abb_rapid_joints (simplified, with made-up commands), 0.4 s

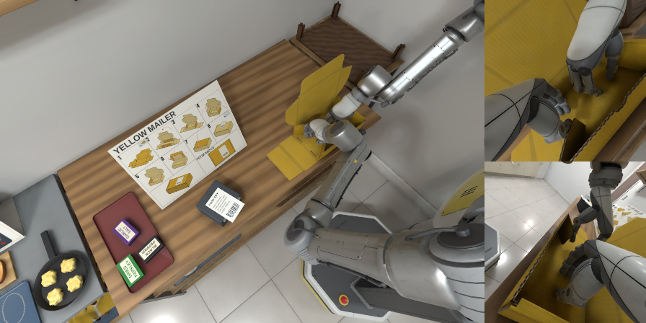R joints 67 51 -116 104 38 -6 16, 522 -130 19, 10 0 -99, 6 100 1, 29, tips 15 28 134, 25 72 134, 6 75 135, -12 76 132. L joints 24 18 -64 105 -2 -78 60, 516 -15 35, 0 0 -100, -97 25 0, 15, tips 17 -41 130, 24 -69 133, 7 -75 134, -11 -78 132. Torso joints 837. Base. Camera 258 496 916, 37 -22 -90, -59 -80 -5
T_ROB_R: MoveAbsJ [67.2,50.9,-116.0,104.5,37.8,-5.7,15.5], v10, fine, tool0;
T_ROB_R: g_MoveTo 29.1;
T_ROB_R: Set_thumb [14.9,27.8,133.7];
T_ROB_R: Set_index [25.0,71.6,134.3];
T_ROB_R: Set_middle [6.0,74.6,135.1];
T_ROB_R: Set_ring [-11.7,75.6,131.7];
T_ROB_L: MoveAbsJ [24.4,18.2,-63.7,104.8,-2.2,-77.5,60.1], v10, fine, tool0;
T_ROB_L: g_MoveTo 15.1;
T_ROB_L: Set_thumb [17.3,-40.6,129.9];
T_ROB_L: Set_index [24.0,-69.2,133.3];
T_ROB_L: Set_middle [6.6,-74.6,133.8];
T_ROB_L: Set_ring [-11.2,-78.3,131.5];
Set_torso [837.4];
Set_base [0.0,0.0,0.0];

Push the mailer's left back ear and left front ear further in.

T_ROB_R: MoveAbsJ [66.0,50.3,-115.8,103.1,37.5,-5.7,15.2], v20, fine, tool0;
T_ROB_R: g_MoveTo 30.6;
T_ROB_R: Set_thumb [13.8,27.8,133.8];
T_ROB_R: Set_index [25.0,74.3,135.5];
T_ROB_R: Set_middle [6.0,74.7,135.1];
T_ROB_R: Set_ring [-11.7,74.9,131.3];
T_ROB_L: MoveAbsJ [21.5,29.7,-61.7,111.7,0.9,-68.6,55.1], v200, fine, tool0;
T_ROB_L: g_MoveTo 28.0;
T_ROB_L: Set_thumb [15.0,-29.6,133.0];
T_ROB_L: Set_index [24.8,-73.3,135.4];
T_ROB_L: Set_middle [6.6,-75.2,135.2];
T_ROB_L: Set_ring [-11.2,-78.2,131.5];
